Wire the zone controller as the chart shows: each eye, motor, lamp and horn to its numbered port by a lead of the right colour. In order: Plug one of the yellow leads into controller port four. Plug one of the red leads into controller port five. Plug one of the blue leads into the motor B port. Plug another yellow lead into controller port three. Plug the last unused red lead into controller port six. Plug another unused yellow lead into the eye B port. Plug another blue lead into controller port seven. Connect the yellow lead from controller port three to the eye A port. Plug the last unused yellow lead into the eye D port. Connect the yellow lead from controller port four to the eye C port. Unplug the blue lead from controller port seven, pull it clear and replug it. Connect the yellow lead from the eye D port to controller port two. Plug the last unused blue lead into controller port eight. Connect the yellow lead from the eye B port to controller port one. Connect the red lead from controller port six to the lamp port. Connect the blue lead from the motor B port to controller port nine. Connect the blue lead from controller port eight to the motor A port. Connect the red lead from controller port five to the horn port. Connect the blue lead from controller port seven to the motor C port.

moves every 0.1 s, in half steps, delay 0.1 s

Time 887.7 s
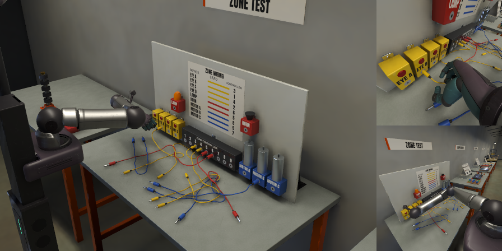C526 R439747742517588545594500466014t517527606i517567608m506544574r490541566l479539560e439688646

R441518458500422500500e522480394
R442528459500424500500e515488399
R448544465500436500500e509502414
R457554470500452500500e504514439
R472544480499472501500
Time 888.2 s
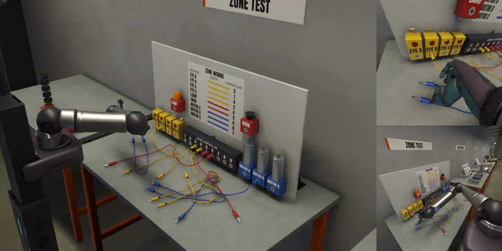C526 R427754734494588547599499515014t517527606i517567608m506544574r490541566l479539560e442687628

R485524490499486501500
hold
hold
hold
R517516520503494500500
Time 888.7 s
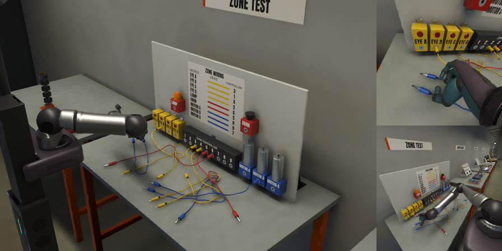C526 R426757733490589545598500521014t517527606i517567608m506544574r490541566l479539560e442687626

R531534541503488500500
R538550550501486501500e496526523
R532556545500486500500
R520552529500490500500
R511542515
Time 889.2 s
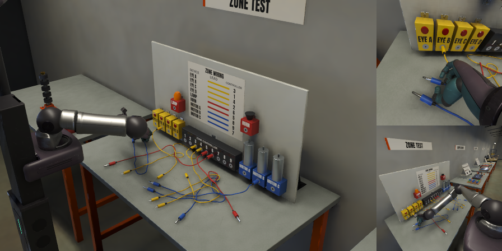C526 R432767741486588545596500529014t517527606i517567608m506544574r490541566l479539560e442691630

R503528505
hold
hold
R499500499t500505500i500495500
hold
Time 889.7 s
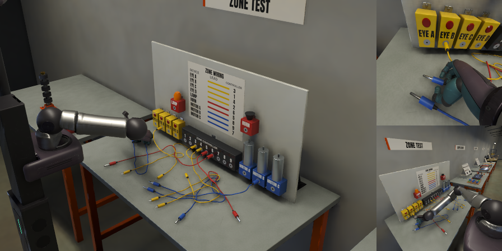C526 R432770742486588545595500530012t517528606i517566608m506544574r490541566l479539560e441693631

Ri501495500
R499500499i501495500
Rt500501500i500495500
Rt500502500i500499500
Rt500500499i500498498
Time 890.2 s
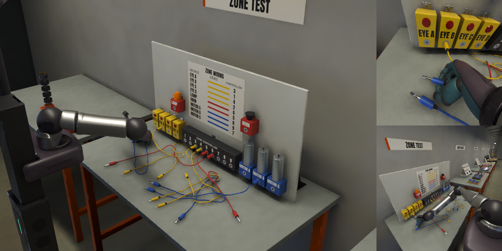C526 R432770742486588545595500530005t517532607i518560609m506544574r490541566l479539560e441693631

Rt501504497i501494496m500500498r500500497l500500498
Rt501508496i502491495m500500497l501500497
Rm500500497r500500497
Rt501509496i502491496m500500497r500500497l501501497
Rt501506498i501493498m500500497r500500497
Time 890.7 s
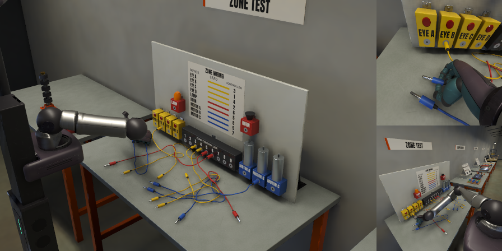C526 R432771742486588545595500530003t518533606i519558607m506544569r490541562l479540556e441693631

R499500499t500503499i500496499m500500497r500500497l500500498
Rm500500497r500500497l500500498
Rm500500497l500500498
Ri501494498m500500497r500501497l500501498
Rt500504497i501493497m500500497l500501498
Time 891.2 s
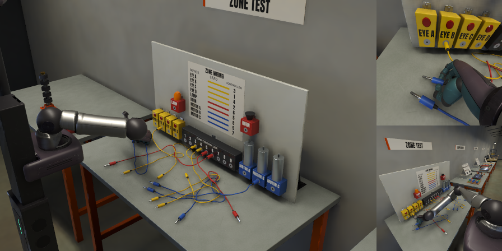C526 R432770742486588545595500530003t518533606i518559608m506544565r490541558l479540553e441693631

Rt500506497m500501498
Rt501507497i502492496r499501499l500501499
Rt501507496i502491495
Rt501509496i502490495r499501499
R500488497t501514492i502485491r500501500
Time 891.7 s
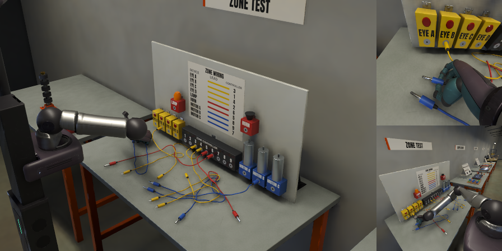C526 R432771742486588545595500530003t518533606i519558608m506545563r490542556l478542551e441693631

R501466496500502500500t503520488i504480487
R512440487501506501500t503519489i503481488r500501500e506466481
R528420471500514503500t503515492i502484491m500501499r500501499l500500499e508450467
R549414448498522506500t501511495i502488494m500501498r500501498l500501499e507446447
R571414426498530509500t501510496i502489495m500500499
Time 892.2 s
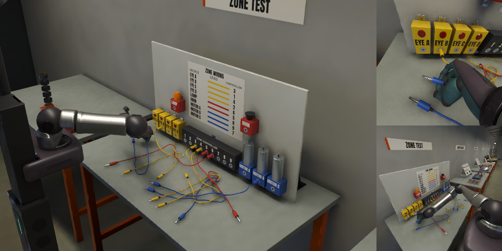C526 R436759738487588546597501524003t518534606i518558608m506546562r490543556l478542550e442686626

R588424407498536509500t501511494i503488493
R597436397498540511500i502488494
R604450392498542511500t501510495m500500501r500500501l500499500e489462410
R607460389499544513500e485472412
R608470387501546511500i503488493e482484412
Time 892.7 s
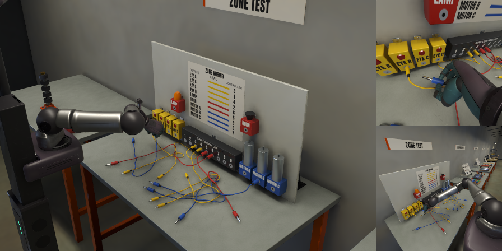C526 R457747718494588547599510496003t517534606i518558609m506545562r490544556l478542550e441676608

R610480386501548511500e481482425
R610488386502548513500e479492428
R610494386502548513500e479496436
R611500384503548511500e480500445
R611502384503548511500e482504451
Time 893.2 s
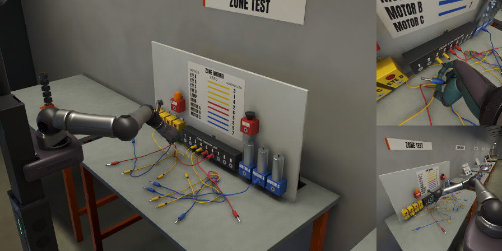C526 R480744695503587549591519463003t517534606i522558608m506545563r490544556l477542550e437674593

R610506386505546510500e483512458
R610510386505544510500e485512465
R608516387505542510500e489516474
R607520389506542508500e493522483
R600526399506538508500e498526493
